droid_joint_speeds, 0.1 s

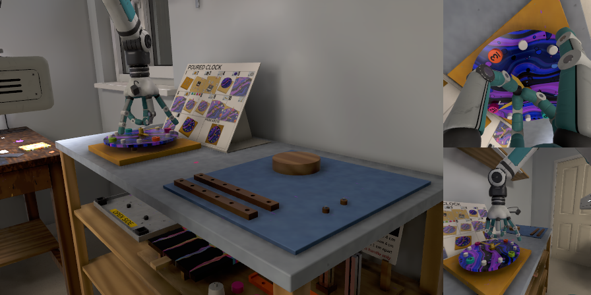R joints -37 47 91 0 42 -53, 528 351 91, 0 -1 -100, 0 100 -1, 10, tips 0 -12 132, 89 -29 145, 8 11 132, -7 11 133, -94 -31 144. Torso joints 803. Base. Camera 19 -708 295, 59 77 -24, 79 -61 -4

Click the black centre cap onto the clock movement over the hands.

[-0.14, 0.22, -0.38, 0.00, 0.16, 0.14, 1.00, 0.000, 0.000, 0.000, 0.000, 0.000, 0.000, 0.000, 0.000, 0.000, 0.000, 0.000, 0.000, 0.000, 0.000, 0.000, 0.000, 0.000, 0.000, 0.00]
